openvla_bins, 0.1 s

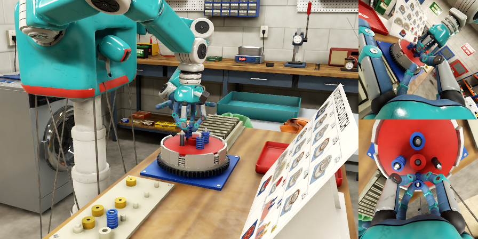R 26 23 960, -2 96 27, -93 -12 34, 16, tips 0 -15 122, 15 0 122, 0 14 122, -15 0 122. L 24 -41 1096, 27 26 -93, 3 -96 -26, 12, tips 0 13 123, 96 0 109, 0 -13 123, -93 0 111. Base. Camera 1242, 2 -96 -28

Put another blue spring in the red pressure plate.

128 130 129 128 128 128 3 128 129 127 128 128 128 128 128 128 128 128 128 128 128 128 128 128 128 25 128 128 128 128 128 128 128 128 128 128 128 128 128 128 128
